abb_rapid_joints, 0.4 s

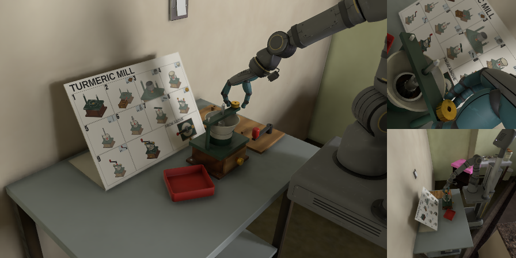R joints -46 -8 -39 132 21 21 -38, 427 82 177, -1 0 -100, 89 45 -1, 31, tips 13 18 104, 18 61 105, 3 61 105. Torso joints 538. Base. Camera -87 907 640, 55 -67 -50, -76 -65 5
MoveAbsJ [-45.8,-7.5,-38.7,131.9,21.2,20.9,-38.3], vmax, fine, tool0;
g_MoveTo 31.0;
Set_thumb [13.1,17.6,104.2];
Set_index [17.6,61.1,104.9];
Set_middle [3.5,61.4,104.7];
Set_torso [537.6];
Set_base [0.0,0.0,0.0];

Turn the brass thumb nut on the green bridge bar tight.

MoveAbsJ [-47.5,13.4,-55.2,115.9,56.0,62.6,-110.1], vmax, fine, tool0;
g_MoveTo 31.2;
Set_thumb [13.3,17.2,104.2];
Set_index [17.8,60.8,104.9];
Set_middle [3.5,61.5,104.7];
Set_base [0.1,-0.2,0.0];
